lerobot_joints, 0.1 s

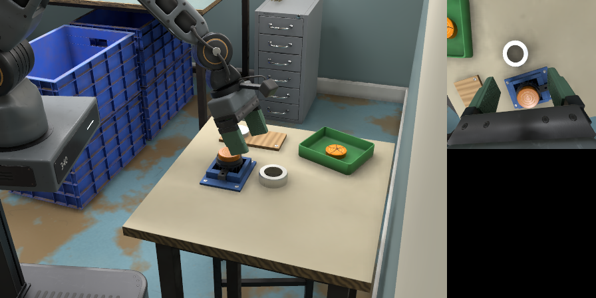R joints 1 29 107 -27 22 -136, 574 -38 92, 38 -18 -91, -38 -93 2, 80. Torso joints 463. Base. Camera 639 -958 623, -11 85 -52, 99 11 -2
{"j1.pos": 0.6, "j2.pos": 29.3, "j3.pos": 107.4, "j4.pos": -26.8, "j5.pos": 22.5, "j6.pos": -135.8, "grip.pos": 85, "t1.pos": 462.8, "forward.pos": 0.0, "left.pos": 0.0, "turn_left.pos": 0.0}

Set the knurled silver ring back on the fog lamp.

{"j1.pos": 2.4, "j2.pos": 35.1, "j3.pos": 96.1, "j4.pos": -10.5, "j5.pos": 34.1, "j6.pos": -153.4, "grip.pos": 85, "t1.pos": 462.8, "forward.pos": 0.0, "left.pos": 0.0, "turn_left.pos": 0.0}
